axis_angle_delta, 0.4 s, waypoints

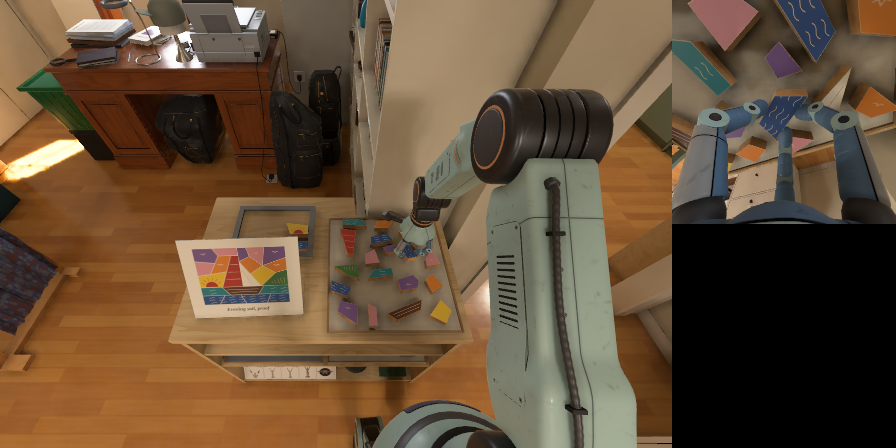R 502 -19 61, 0 0 -100, 56 -83 0, 32, tips 0 -29 147, 17 12 145, -17 12 145. Base. Camera 43 209 798, 60 -1 -80, -1 -100 0

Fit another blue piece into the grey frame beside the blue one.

position: 0.6 5.7 1.8; rotation: 0.00 0.00 1.00 33.3; gripper: 1.6; thumb: 0.0 0.8 -0.2; index: -0.4 -0.5 -0.2; middle: 0.3 -0.4 -0.2
base: 0.0 0.0 0.0
